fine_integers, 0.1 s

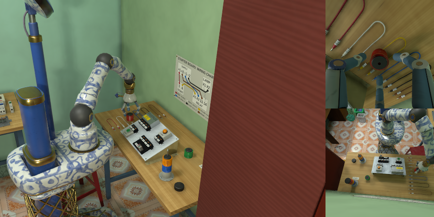R 525 291 836, 0 0 -100, 98 18 0, 71, tips 0 -43 147, 37 22 146, -38 22 146. Base. Camera -466 -1269 1862, 56 68 -47, 79 -61 4
52462,29071,83600,20060,24128,-6,7053,0,-4346,14662,3719,2160,14638,-3761,2155,14635,0,0,0

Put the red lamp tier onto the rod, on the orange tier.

52435,28987,82183,20060,24124,16,6573,0,-4046,14662,3469,2010,14638,-3511,2054,14635,-4,-14,0
